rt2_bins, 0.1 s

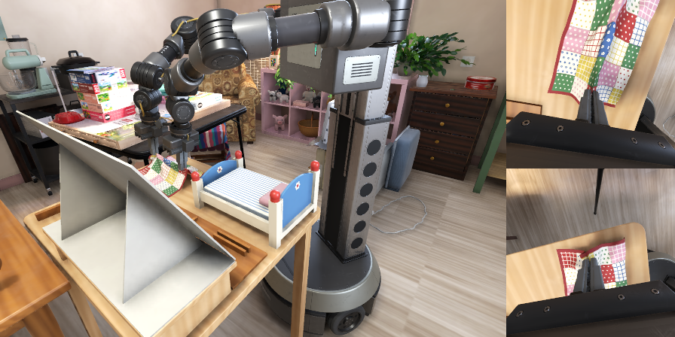R 636 -219 69, 7 -12 -99, -87 -50 0, 2. L 553 -45 69, 9 -15 -98, -87 -50 0, 2. Base. Camera 610 848 491, -29 -84 -46, -94 34 -3

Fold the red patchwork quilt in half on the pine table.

0 134 133 137 128 128 130 245 132 131 137 128 128 130 243 128 128 128
